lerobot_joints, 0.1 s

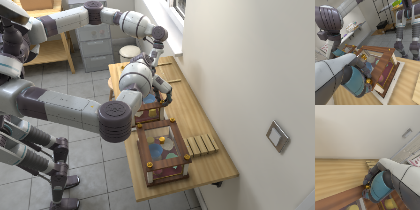R joints 112 35 -95 106 52 -100 116, 753 -114 166, 1 1 -100, 71 -71 0, 14, tips 22 38 153, 34 71 155, 9 74 155. L joints 112 37 -94 78 126 -77 -85, 753 115 167, 2 -1 -100, 49 87 0, 12, tips 19 -42 153, 34 -77 154, 8 -70 154. Torso joints 461. Base. Camera 474 -1040 1067, 19 69 -70, 97 -25 1
{"right_j1.pos": 112.0, "right_j2.pos": 34.8, "right_j3.pos": -95.2, "right_j4.pos": 105.9, "right_j5.pos": 52.2, "right_j6.pos": -99.7, "right_j7.pos": 115.6, "right_grip.pos": 12, "right_thumb_x.pos": 21.9, "right_thumb_y.pos": 38.0, "right_thumb_z.pos": 153.4, "right_index_x.pos": 33.7, "right_index_y.pos": 70.6, "right_index_z.pos": 154.7, "right_middle_x.pos": 9.4, "right_middle_y.pos": 74.3, "right_middle_z.pos": 154.8, "left_j1.pos": 112.2, "left_j2.pos": 36.9, "left_j3.pos": -94.2, "left_j4.pos": 78.3, "left_j5.pos": 125.6, "left_j6.pos": -76.7, "left_j7.pos": -85.0, "left_grip.pos": 10, "left_thumb_x.pos": 19.2, "left_thumb_y.pos": -41.6, "left_thumb_z.pos": 152.5, "left_index_x.pos": 33.6, "left_index_y.pos": -77.4, "left_index_z.pos": 154.3, "left_middle_x.pos": 8.3, "left_middle_y.pos": -69.7, "left_middle_z.pos": 153.5, "t1.pos": 460.8, "forward.pos": 0.0, "left.pos": 0.0, "turn_left.pos": 0.0}

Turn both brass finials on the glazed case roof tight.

{"right_j1.pos": 115.3, "right_j2.pos": 29.0, "right_j3.pos": -99.2, "right_j4.pos": 98.9, "right_j5.pos": 63.1, "right_j6.pos": -108.1, "right_j7.pos": 134.8, "right_grip.pos": 0, "right_thumb_x.pos": 21.8, "right_thumb_y.pos": 52.8, "right_thumb_z.pos": 149.3, "right_index_x.pos": 32.9, "right_index_y.pos": 64.1, "right_index_z.pos": 152.6, "right_middle_x.pos": 8.7, "right_middle_y.pos": 66.2, "right_middle_z.pos": 151.7, "left_j1.pos": 112.4, "left_j2.pos": 31.0, "left_j3.pos": -94.6, "left_j4.pos": 71.8, "left_j5.pos": 125.5, "left_j6.pos": -91.9, "left_j7.pos": -103.8, "left_grip.pos": 0, "left_thumb_x.pos": 23.7, "left_thumb_y.pos": -52.6, "left_thumb_z.pos": 150.0, "left_index_x.pos": 32.4, "left_index_y.pos": -68.7, "left_index_z.pos": 151.5, "left_middle_x.pos": 8.2, "left_middle_y.pos": -65.9, "left_middle_z.pos": 151.0, "t1.pos": 460.9, "forward.pos": 0.0, "left.pos": 0.0, "turn_left.pos": 0.0}
